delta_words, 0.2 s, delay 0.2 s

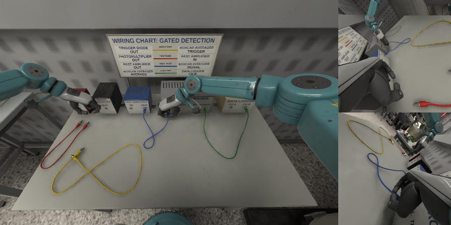R -6 483 389, 0 100 9, -100 0 2, 0, tips 18 36 106, 19 53 108, 6 45 63. L -349 442 374, 0 100 0, -98 0 -17, 7, tips 18 -31 107, 18 -63 108, 7 -43 74. Base. Head 0 49. Camera 516, 0 76 65, 100 0 0

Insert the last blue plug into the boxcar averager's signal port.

R left 2 up 3 away 11 tipaway 3 cw 2 open 1t501504498i501496498m499500500 L right 0 open 1t500500500i500499500m500500500 B500500500
